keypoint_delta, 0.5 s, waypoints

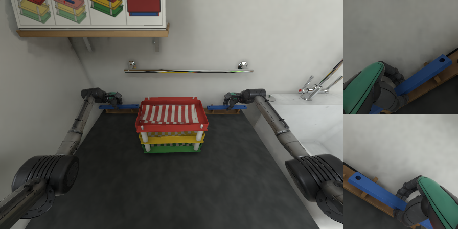R 345 460 560, -1 99 14, 1 -14 99, 19, tips 15 28 124, 24 62 126, 6 63 126, -10 41 58, -21 40 53. L -335 463 567, 1 99 14, 0 14 -99, 19, tips 15 -28 124, 23 -63 125, 7 -63 125, -10 -40 58, -21 -40 53. Base. Head 0 33. Camera 512, 0 68 73, 100 0 0

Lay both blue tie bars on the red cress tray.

R500488494500499515500503486t501514496i499492498m500493498r499501498l500501499 L502489494500497515500501486t501484496i499508498m500506498r499498498l500499499 B500500500
